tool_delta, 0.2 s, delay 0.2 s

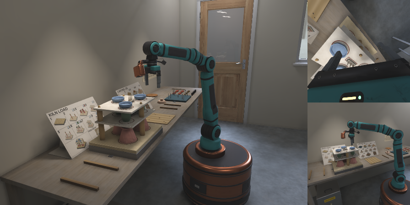R -16 267 1357, 0 100 0, 62 0 -78, 110. Base. Camera 648, -1 27 96, 100 3 0

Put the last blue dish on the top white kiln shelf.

R588512476500500500500 B500500500
